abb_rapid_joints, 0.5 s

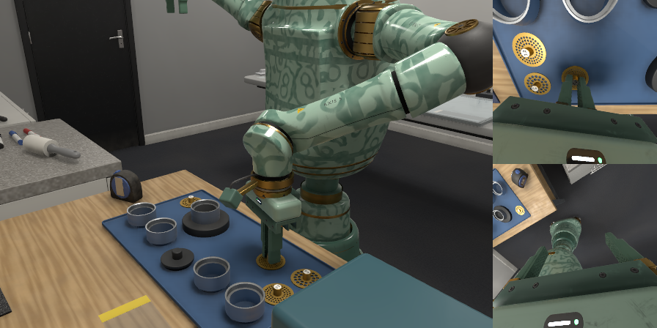R joints 138 48 -92 111 -103 135 -162, 353 -212 415, 0 0 -100, 0 -100 0, 110. L joints 96 74 -118 114 100 -77 64, 379 382 22, -1 0 -100, 0 -100 0, 11. Torso joints 353. Base. Camera 670 907 426, -39 -84 -37, -91 42 0
T_ROB_R: MoveAbsJ [137.9,48.2,-91.6,111.0,-102.9,135.5,-162.4], vmax, fine, tool0;
T_ROB_R: g_MoveTo 110.0;
T_ROB_L: MoveAbsJ [96.0,73.8,-117.7,113.5,99.7,-76.8,64.2], vmax, fine, tool0;
T_ROB_L: g_MoveTo 11.4;
Set_torso [352.8];
Set_base [0.0,0.0,0.0];

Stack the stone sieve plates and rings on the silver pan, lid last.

T_ROB_R: MoveAbsJ [137.7,48.3,-91.7,111.0,-103.0,135.4,-162.5], vmax, fine, tool0;
T_ROB_L: MoveAbsJ [101.7,71.7,-118.2,116.2,104.6,-82.0,69.2], vmax, fine, tool0;
T_ROB_L: g_MoveTo 0.0;
Set_base [0.3,-0.2,0.0];
